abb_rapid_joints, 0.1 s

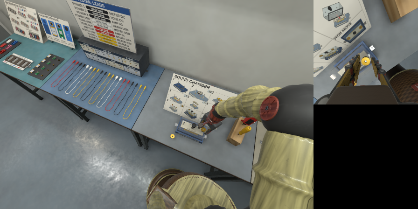R joints -22 10 44 103 -1 22 47, 444 166 117, 0 -1 -100, -41 -91 0, 37. Torso joints 314. Base. Camera 29 234 987, 38 29 -88, 61 -79 0
MoveAbsJ [-22.0,9.7,44.5,103.2,-0.9,22.4,47.0], vmax, fine, tool0;
g_MoveTo 37.2;
Set_torso [314.0];
Set_base [0.0,0.0,0.0];

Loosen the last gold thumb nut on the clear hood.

MoveAbsJ [-21.9,9.6,44.8,103.2,-0.6,21.9,74.3], vmax, fine, tool0;
